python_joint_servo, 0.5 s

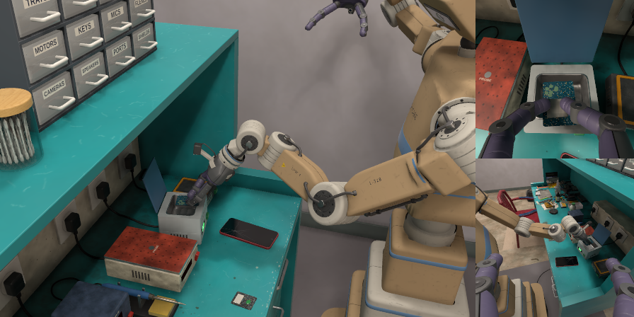R joints 103 67 -44 122 -64 42 -160, 314 -180 496, 21 84 -49, 96 -26 -5, 126, tips 0 -74 146, 0 74 147. L joints 45 -6 -40 70 46 -79 96, 605 147 123, 62 14 -77, 22 -98 0, 11, tips 0 15 145, 0 -13 145. Torso joints 482. Camera 219 1074 830, 23 -83 -51, -96 -28 1
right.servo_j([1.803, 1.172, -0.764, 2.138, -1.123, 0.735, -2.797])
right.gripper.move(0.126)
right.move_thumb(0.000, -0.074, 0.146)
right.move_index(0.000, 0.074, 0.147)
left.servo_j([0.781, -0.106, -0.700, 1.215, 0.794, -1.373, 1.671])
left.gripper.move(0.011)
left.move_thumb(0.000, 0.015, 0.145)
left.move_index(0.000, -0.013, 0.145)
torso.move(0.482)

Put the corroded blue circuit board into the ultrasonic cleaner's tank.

right.servo_j([1.803, 1.173, -0.764, 2.138, -1.122, 0.735, -2.797])
left.servo_j([0.775, -0.146, -0.610, 1.163, 0.701, -1.291, 1.657])
left.gripper.move(0.000)
left.move_thumb(0.000, 0.013, 0.144)
left.move_index(0.000, -0.011, 0.145)
